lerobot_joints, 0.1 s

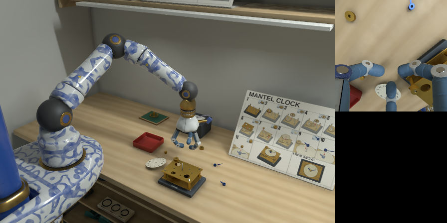R joints -3 56 -57 100 56 57 89, 452 -284 83, 0 -1 -100, -97 -26 0, 26, tips 0 -21 133, 18 10 133, -18 11 132. Torso joints 558. Base. Camera -446 -791 766, 74 50 -45, 56 -83 0
{"j1.pos": -3.5, "j2.pos": 56.0, "j3.pos": -57.3, "j4.pos": 99.6, "j5.pos": 55.5, "j6.pos": 57.0, "j7.pos": 89.3, "grip.pos": 18, "thumb_x.pos": 0.0, "thumb_y.pos": -20.8, "thumb_z.pos": 132.8, "index_x.pos": 18.4, "index_y.pos": 10.0, "index_z.pos": 132.8, "middle_x.pos": -17.9, "middle_y.pos": 10.5, "middle_z.pos": 132.1, "t1.pos": 557.9, "forward.pos": 0.0, "left.pos": 0.0, "turn_left.pos": 0.0}

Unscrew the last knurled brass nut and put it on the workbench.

{"j1.pos": -6.4, "j2.pos": 55.6, "j3.pos": -62.7, "j4.pos": 105.9, "j5.pos": 58.6, "j6.pos": 58.2, "j7.pos": 110.3, "grip.pos": 18, "thumb_x.pos": 0.0, "thumb_y.pos": -20.4, "thumb_z.pos": 132.4, "index_x.pos": 18.3, "index_y.pos": 10.0, "index_z.pos": 132.8, "middle_x.pos": -17.7, "middle_y.pos": 10.2, "middle_z.pos": 131.8, "t1.pos": 557.9, "forward.pos": 0.0, "left.pos": 0.0, "turn_left.pos": 0.0}
